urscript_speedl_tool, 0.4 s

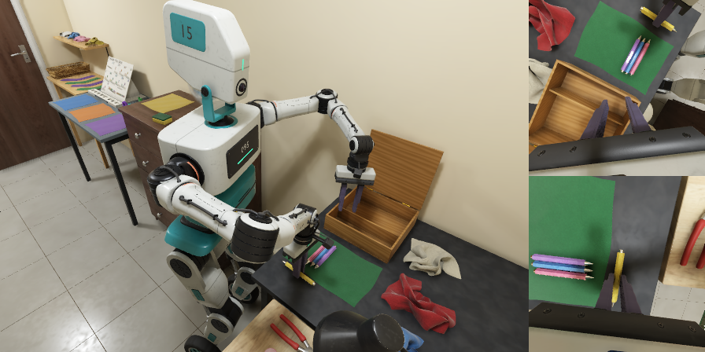R 115 854 646, -1 100 0, -69 0 -72, 15. L 309 742 846, -4 100 -8, -99 -3 11, 40. Base. Camera 883, 0 58 82, 100 0 0

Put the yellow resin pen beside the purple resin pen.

speedl(in_tool([-0.008, -0.010, -0.023, 0.00, 0.01, -0.33]), a=5) # right
rq_move(235) # right
speedl(in_tool([0.000, 0.000, 0.000, 0.00, 0.00, 0.00]), a=5) # left
rq_move(175) # left
set_base([0.000, 0.000, 0.000])
